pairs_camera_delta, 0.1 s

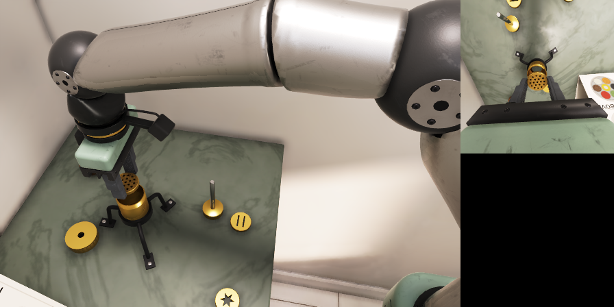R -175 43 573, -2 66 75, -17 74 -65, 42. Camera 1492, 2 -66 -75

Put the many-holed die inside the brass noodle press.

position x=+0 y=+2 z=+2 rotation rx=+0.0 ry=-0.1 rz=+0.1 grip=-10
